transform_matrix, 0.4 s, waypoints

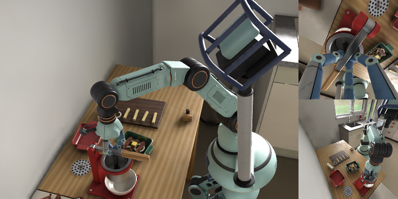R 405 377 215, -3 3 -100, -2 -100 -3, 7, tips 0 -19 146, 5 6 144, -6 6 143. Base. Camera 73 1110 1122, 19 -74 -64, -97 -24 -1
matrix: 0.999 -0.020 -0.026 0.405 -0.019 -0.999 0.033 0.377 -0.026 -0.033 -0.999 0.215; gripper: 0.007; thumb: 0.000 -0.019 0.146; index: 0.005 0.006 0.144; middle: -0.006 0.006 0.143
base: 0.000 0.000 0.000

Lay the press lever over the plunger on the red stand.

matrix: 0.999 -0.020 -0.025 0.404 -0.019 -0.999 0.035 0.377 -0.026 -0.034 -0.999 0.214; gripper: 0.000; thumb: 0.000 -0.007 0.140; index: -0.008 -0.003 0.135; middle: 0.005 -0.001 0.135
